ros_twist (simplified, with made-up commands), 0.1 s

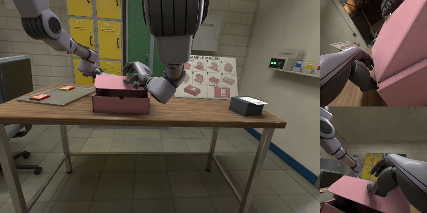R 263 -58 975, 47 79 -39, 51 11 85, 31, tips 16 27 123, 23 73 125, 5 74 125, -13 77 121, -34 76 110. L 419 41 848, -5 -44 -90, -19 89 -42, 40, tips 15 -19 124, 23 -75 126, 5 -74 125, -13 -74 122, -34 -75 110. Base. Camera -428 -295 1097, 94 11 -33, 14 -99 6

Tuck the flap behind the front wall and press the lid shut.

right_twist: {linear: {x: 0.029, y: 0.008, z: -0.039}, angular: {x: 0.00, y: 0.00, z: 0.00}}
right_gripper: {position: 0.045}
right_thumb: {thumb_x: 0.001, thumb_y: -0.028, thumb_z: -0.003}
right_index: {index_x: 0.000, index_y: 0.000, index_z: 0.000}
right_middle: {middle_x: 0.000, middle_y: 0.000, middle_z: 0.000}
right_ring: {ring_x: 0.000, ring_y: 0.000, ring_z: 0.000}
right_little: {little_x: 0.000, little_y: 0.000, little_z: 0.000}
left_twist: {linear: {x: 0.000, y: 0.000, z: 0.000}, angular: {x: 0.00, y: 0.00, z: 0.00}}
left_gripper: {position: 0.040}
left_thumb: {thumb_x: 0.000, thumb_y: 0.000, thumb_z: 0.000}
left_index: {index_x: 0.000, index_y: 0.000, index_z: 0.000}
left_middle: {middle_x: 0.000, middle_y: 0.000, middle_z: 0.000}
left_ring: {ring_x: 0.000, ring_y: 0.000, ring_z: 0.000}
left_little: {little_x: 0.000, little_y: 0.000, little_z: 0.000}
cmd_vel: {linear: {x: 0.000, y: 0.000}, angular: {z: 0.00}}
